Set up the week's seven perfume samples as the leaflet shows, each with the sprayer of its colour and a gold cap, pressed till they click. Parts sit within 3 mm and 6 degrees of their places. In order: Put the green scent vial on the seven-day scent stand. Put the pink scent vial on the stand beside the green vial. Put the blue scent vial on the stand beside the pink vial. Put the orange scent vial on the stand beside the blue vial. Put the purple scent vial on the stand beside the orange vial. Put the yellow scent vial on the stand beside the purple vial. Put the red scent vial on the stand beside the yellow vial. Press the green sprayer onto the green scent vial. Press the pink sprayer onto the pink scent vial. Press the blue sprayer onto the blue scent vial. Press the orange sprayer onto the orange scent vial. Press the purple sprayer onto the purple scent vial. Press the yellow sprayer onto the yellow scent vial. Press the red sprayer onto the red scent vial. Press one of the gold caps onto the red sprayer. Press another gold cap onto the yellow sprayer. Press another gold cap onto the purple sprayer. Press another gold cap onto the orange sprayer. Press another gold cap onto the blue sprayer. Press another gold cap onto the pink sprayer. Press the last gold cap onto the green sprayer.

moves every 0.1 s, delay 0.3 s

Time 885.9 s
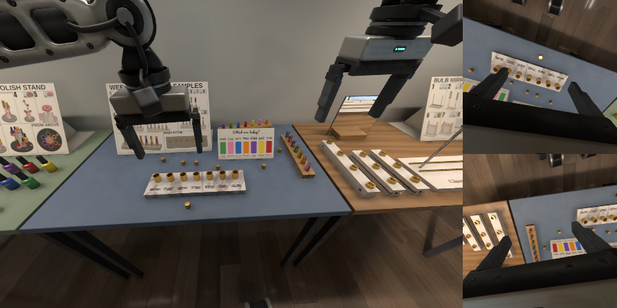C540 R560537323500600500401500485110e609488270 L470554317500600500401500485110e407509284

hold
R500498500 L500498500
R500492500e500492500 L500491500e500492500
R500483500e500483500 L500483500e500483500
R500477500e500478500 L500477500e500478500
R500474500e499477499 L500474500e501477500
R500476500e499478500 L500477500e501478500
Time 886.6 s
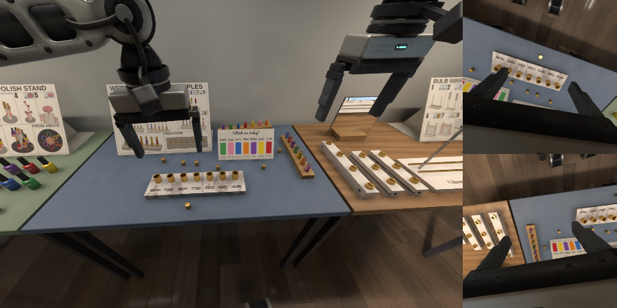C540 R560536323500600500401500485110e609488270 L470553317500600500401500485110e407508283

R500479500e500479500 L500480500e500479500
R500480500e500479500 L500479500e500479500
R500480500e500479500 L500479500e500479500
R500480500e500480500 L500480500e500480500
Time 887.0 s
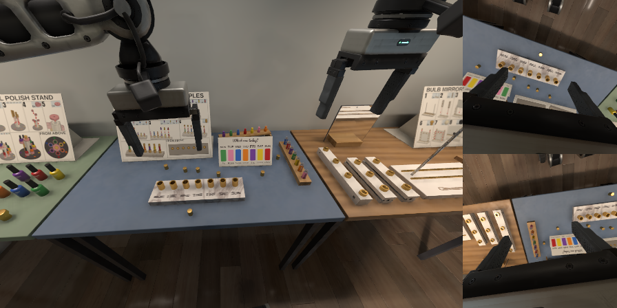C540 R560535323500600500401500485110e608487270 L470552317500600500401500485110e407508283

R500484500e501482500 L500485500e499482500
R500491500e502487501 L500492500e499487500
hold
hold
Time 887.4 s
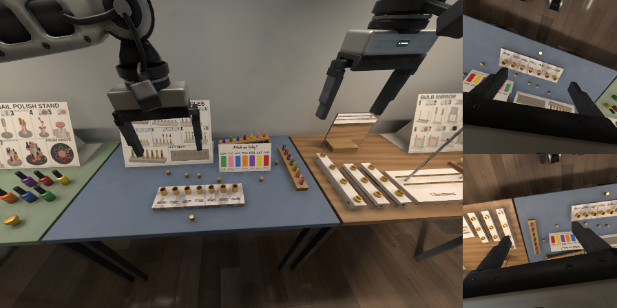C540 R560535323500600500401500485110e609488270 L470553317500600500401500485110e407508283

hold
hold
hold
L500499500
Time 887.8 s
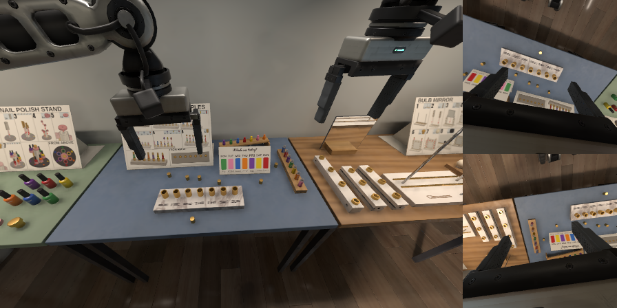C540 R560537323500600500401500485110e609488270 L470554317500600500401500485110e407509284

R501499500
R503499499500501500500
R505499499501502501500
R507498498501503502500e505501492
R509497497500504502500e505500490
R511497497501504502500e506502489
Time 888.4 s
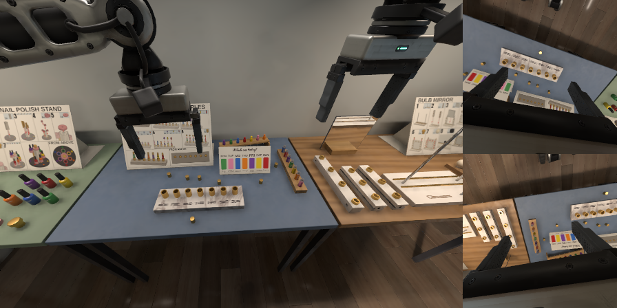C540 R561536323499600501401499487110e610489269 L470554317500600500401500485110e407508283

R512497497501505502500e508504488
R513497496501505503500e509505487
R513498495501505504500e510506486
R514498494501506505500e510507485
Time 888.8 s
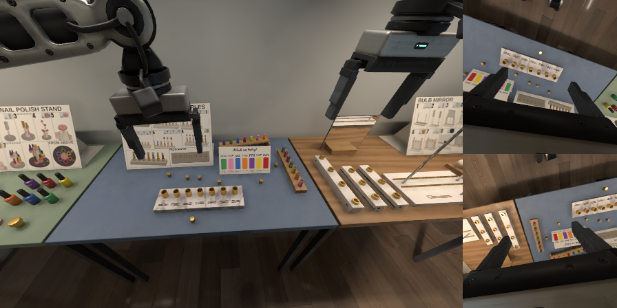C540 R566535321496600502400496493110e613490264 L470554317500600500401500485110e407508283

R514499494501506505500e510509484
R513500493500506506500e511511485
R512500492500506507500e511513485
R512501492500505507500e512515485
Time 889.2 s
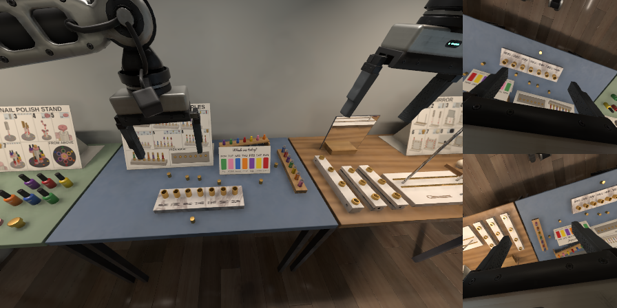C540 R572534319489599505401489502110e617493257 L470554317500600500401500485110e407508283

R510503493500505508500e511517487
R507504493500505508500e511519488
R505505493500503509500e511522489
R502506493500502510500e510523491
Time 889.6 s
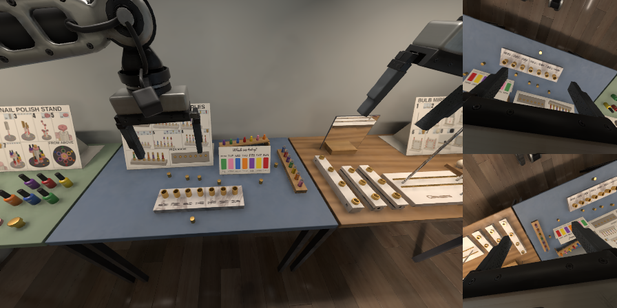C540 R577535315478597506403477510110e623500251 L470554317500600500401500485110e406508284

R499507494499501510500e509523494
R495507495499500510500e507523499
R492507495499499510500e506524501
R489506496499497510500e505524504
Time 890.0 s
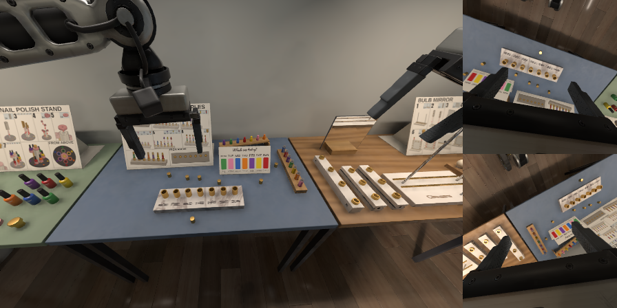C540 R578538312464593507408463513110e627511247 L470554317500600500401500485110e406508284

R486506498499495509500e504524509
R484507499499494509500e503525512
R481507501499493508500e502524515
R479506502500492507500e500519519
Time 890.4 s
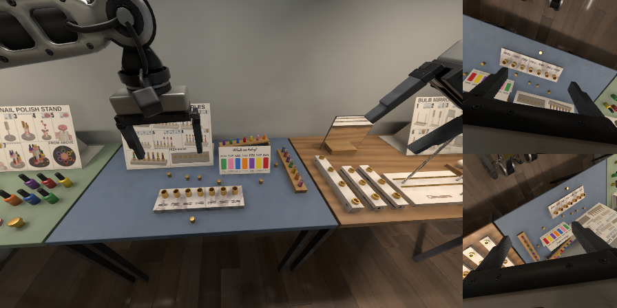C540 R573540311450586504414449510110e629521249 L470554317500600500401500485110e406508284

R477507504501491505500e497516521
R476507505501490504500e495514524
R475508505501489502500e494509526 Le501499500
R474507505502488501500e492505527
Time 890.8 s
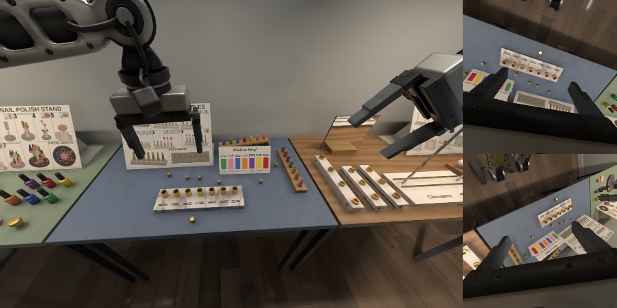C540 R564543312441580498420441500110e629530257 L470554317500600500401500485110e407508283

R471506505503487499500e490499529 Le500499499
R473506505503488497500e489494527
R477505503504489496500e489492524 Le500503501
R479505502504489495500e488488522
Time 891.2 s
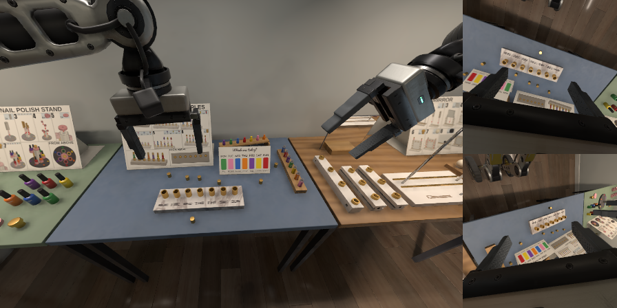C540 R552547314441580489422440484110e626533269 L470554317500600500401500485110e407508283

R481504502504489494500e488484520
R483504502504490493500e488482518
R486504502504492491500e488481516
R490504502505493491500e487478513
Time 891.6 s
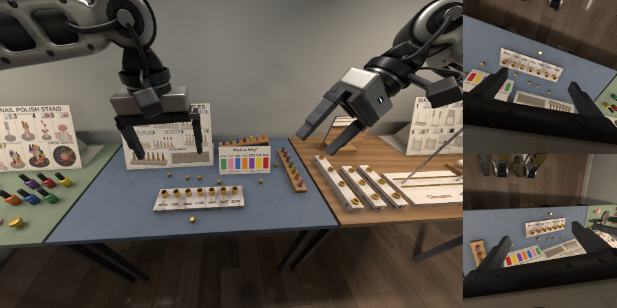C540 R543549315450585484421447467110e621527279 L470554317500600500401500485110e407509284

R493503503505493491500e489477509
R496502503505494490500e488477508
R498502504505495490500e489476505
R501502504505496490500e490477502
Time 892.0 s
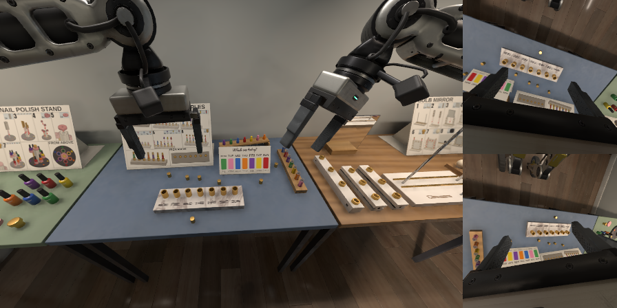C540 R538550316464592485420461454110e615518285 L470554317500600500401500485110e407509284

R503501505505497491500e490477500
R504500505504498491500e491479499
R505499505504499492500e492481498
R507499504504499492500e492482497
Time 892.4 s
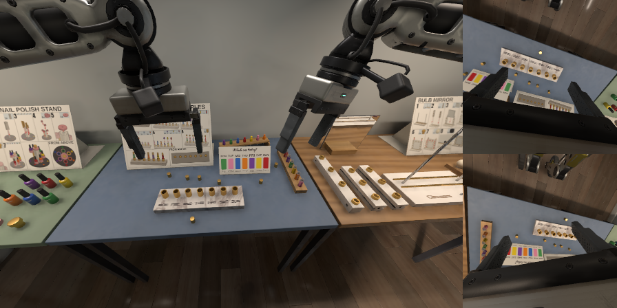C540 R538551318479597490418477447110e611507286 L470554317500600500401500485110e407509284

R507499504504499493500e493484496
R507498504503500494500e494486496
R506498504503501494500e495488496
R506498503503500495500e496490497
